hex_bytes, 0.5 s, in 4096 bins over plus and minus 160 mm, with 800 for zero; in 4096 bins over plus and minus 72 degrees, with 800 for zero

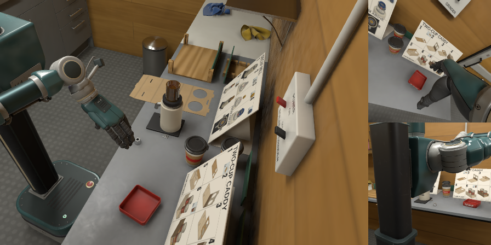R -159 617 534, 0 100 0, 92 0 -40, 96, tips 15 -12 123, 21 106 124, 4 106 125, -13 107 122, -28 104 102. Base. Camera 912, 6 72 69, 100 -8 0

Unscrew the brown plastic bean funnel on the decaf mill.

80880C805800800800000800800800800800800800800800800800800800800800B35D828C8
